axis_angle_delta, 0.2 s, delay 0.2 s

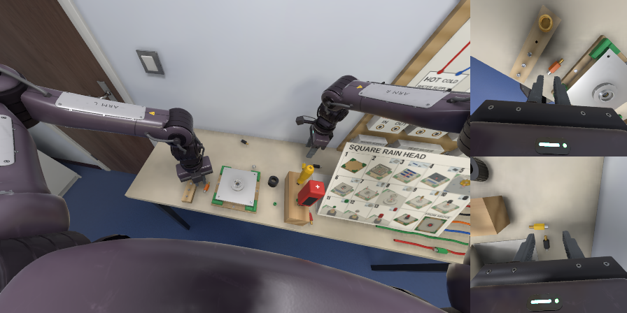R 593 -237 99, 0 0 -100, 100 -5 0, 50. L 379 190 82, 0 -1 -100, 48 -88 1, 18. Base. Camera 129 12 634, 58 9 -81, 16 -99 0

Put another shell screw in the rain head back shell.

right position: 0.0 0.0 0.0
left position: 0.9 5.6 -1.5; rotation: 0.88 -0.48 0.08 0.4
base: 0.0 0.0 0.0
